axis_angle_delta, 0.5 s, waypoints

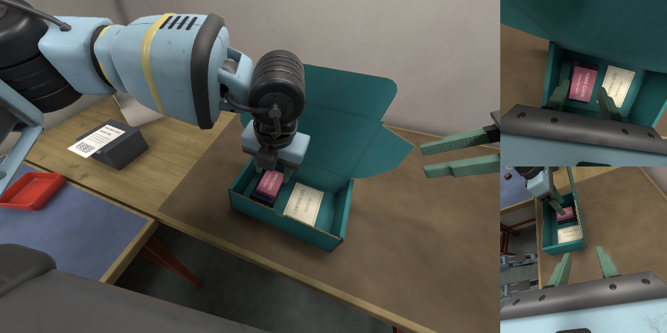R 490 -231 176, 18 69 -70, 97 -25 0, 46. L 488 26 79, 17 -4 -98, -23 -97 0, 53. Base. Head 13 48. Camera 219 17 395, 65 15 -75, 22 -98 0

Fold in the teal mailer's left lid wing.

right position: 0.0 0.0 0.0
left position: -0.1 2.2 4.0; rotation: -0.91 -0.08 0.41 0.1
base: 0.0 0.0 0.0
head: 0.1 0.0
